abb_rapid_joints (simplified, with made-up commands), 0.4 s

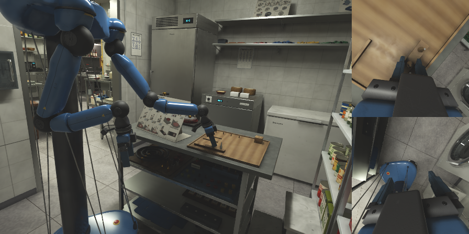R joints 0 -31 140 0 -100 -4, 269 -216 963, 15 0 -99, 8 -100 1, 94. L joints -7 32 57 -3 -65 5, 707 152 909, 41 -1 -91, -3 -100 -1, 30. Torso joints 780. Base. Camera 477 -1017 1383, -1 96 -26, 100 3 5
T_ROB_R: MoveAbsJ [0.0,-31.4,140.5,0.1,-100.4,-4.4], v10, fine, tool0;
T_ROB_R: g_MoveTo 94.0;
T_ROB_L: MoveAbsJ [-6.6,32.0,56.8,-2.6,-65.0,5.5], v10, fine, tool0;
T_ROB_L: g_MoveTo 30.4;
Set_torso [780.2];
Set_base [0.0,0.0,0.0];

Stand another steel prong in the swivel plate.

T_ROB_L: MoveAbsJ [-6.5,32.0,55.8,-2.5,-63.9,5.4], v20, fine, tool0;
